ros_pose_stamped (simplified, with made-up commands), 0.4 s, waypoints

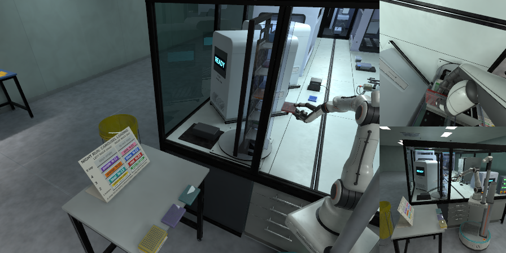R 685 -309 380, 97 24 -1, -1 0 -100, 10, tips 22 49 176, 33 80 177, 9 81 177, -15 61 79, -31 59 72. Base. Camera -278 898 1094, 78 -34 -53, -40 -92 -1
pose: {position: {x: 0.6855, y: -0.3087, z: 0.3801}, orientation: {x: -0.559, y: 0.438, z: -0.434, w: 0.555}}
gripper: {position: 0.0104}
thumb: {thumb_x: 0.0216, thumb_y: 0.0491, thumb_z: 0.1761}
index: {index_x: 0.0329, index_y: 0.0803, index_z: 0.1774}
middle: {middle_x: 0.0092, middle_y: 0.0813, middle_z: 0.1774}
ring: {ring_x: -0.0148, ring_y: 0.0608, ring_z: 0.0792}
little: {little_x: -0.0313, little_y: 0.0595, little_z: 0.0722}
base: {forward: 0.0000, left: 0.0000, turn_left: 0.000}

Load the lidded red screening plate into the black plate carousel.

pose: {position: {x: 0.7411, y: -0.2751, z: 0.3766}, orientation: {x: -0.559, y: 0.438, z: -0.434, w: 0.555}}
gripper: {position: 0.0000}
thumb: {thumb_x: 0.0258, thumb_y: 0.0741, thumb_z: 0.1671}
index: {index_x: 0.0301, index_y: 0.0650, index_z: 0.1714}
middle: {middle_x: 0.0077, middle_y: 0.0697, middle_z: 0.1716}
ring: {ring_x: -0.0143, ring_y: 0.0606, ring_z: 0.0792}
little: {little_x: -0.0306, little_y: 0.0594, little_z: 0.0725}
base: {forward: -0.0001, left: 0.0000, turn_left: 0.000}
